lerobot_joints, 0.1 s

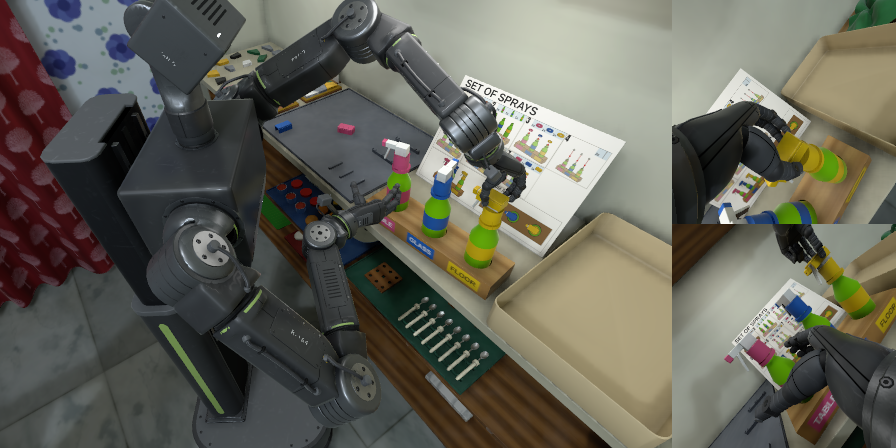R joints 45 24 -90 131 142 61 -14, 367 131 984, 20 98 0, 98 -20 0, 81, tips 13 -11 103, 18 89 104, 3 89 105, -10 90 102, -23 85 87. L joints 122 8 -119 84 87 -69 92, 593 2 1049, 1 -1 -100, -96 -28 0, 37, tips 12 -11 104, 20 -64 105, 5 -58 106, -8 -36 47, -18 -35 44. Torso joints 682. Base. Camera 285 -564 1569, -1 70 -71, 100 -2 -4
{"right_j1.pos": 44.6, "right_j2.pos": 24.2, "right_j3.pos": -90.2, "right_j4.pos": 130.9, "right_j5.pos": 142.3, "right_j6.pos": 61.1, "right_j7.pos": -13.6, "right_grip.pos": 100, "right_thumb_x.pos": 13.1, "right_thumb_y.pos": -10.9, "right_thumb_z.pos": 103.1, "right_index_x.pos": 17.9, "right_index_y.pos": 89.4, "right_index_z.pos": 103.9, "right_middle_x.pos": 3.3, "right_middle_y.pos": 89.3, "right_middle_z.pos": 105.3, "right_ring_x.pos": -10.1, "right_ring_y.pos": 89.8, "right_ring_z.pos": 101.8, "right_little_x.pos": -23.3, "right_little_y.pos": 85.0, "right_little_z.pos": 87.3, "left_j1.pos": 122.4, "left_j2.pos": 7.9, "left_j3.pos": -119.5, "left_j4.pos": 83.8, "left_j5.pos": 86.9, "left_j6.pos": -68.9, "left_j7.pos": 91.6, "left_grip.pos": 46, "left_thumb_x.pos": 12.4, "left_thumb_y.pos": -11.4, "left_thumb_z.pos": 104.1, "left_index_x.pos": 20.0, "left_index_y.pos": -64.0, "left_index_z.pos": 104.9, "left_middle_x.pos": 5.1, "left_middle_y.pos": -58.4, "left_middle_z.pos": 105.6, "left_ring_x.pos": -8.3, "left_ring_y.pos": -36.4, "left_ring_z.pos": 47.4, "left_little_x.pos": -18.4, "left_little_y.pos": -34.7, "left_little_z.pos": 43.7, "t1.pos": 681.9, "forward.pos": 0.0, "left.pos": 0.0, "turn_left.pos": 0.0}

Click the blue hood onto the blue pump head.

{"right_j1.pos": 44.5, "right_j2.pos": 24.2, "right_j3.pos": -90.2, "right_j4.pos": 130.9, "right_j5.pos": 142.2, "right_j6.pos": 61.1, "right_j7.pos": -13.6, "right_grip.pos": 100, "right_thumb_x.pos": 13.0, "right_thumb_y.pos": -11.1, "right_thumb_z.pos": 103.5, "right_index_x.pos": 17.8, "right_index_y.pos": 90.5, "right_index_z.pos": 103.9, "right_middle_x.pos": 3.4, "right_middle_y.pos": 89.5, "right_middle_z.pos": 105.3, "right_ring_x.pos": -10.0, "right_ring_y.pos": 90.3, "right_ring_z.pos": 101.5, "right_little_x.pos": -23.5, "right_little_y.pos": 87.1, "right_little_z.pos": 86.1, "left_j1.pos": 123.3, "left_j2.pos": 8.1, "left_j3.pos": -118.6, "left_j4.pos": 83.3, "left_j5.pos": 87.8, "left_j6.pos": -69.9, "left_j7.pos": 90.4, "left_grip.pos": 71, "left_thumb_x.pos": 12.4, "left_thumb_y.pos": -4.4, "left_thumb_z.pos": 104.1, "left_index_x.pos": 20.0, "left_index_y.pos": -74.7, "left_index_z.pos": 104.9, "left_middle_x.pos": 5.1, "left_middle_y.pos": -73.1, "left_middle_z.pos": 105.2, "left_ring_x.pos": -8.3, "left_ring_y.pos": -35.3, "left_ring_z.pos": 50.4, "left_little_x.pos": -17.4, "left_little_y.pos": -32.7, "left_little_z.pos": 46.7, "t1.pos": 682.0, "forward.pos": 0.0, "left.pos": 0.0, "turn_left.pos": 0.0}
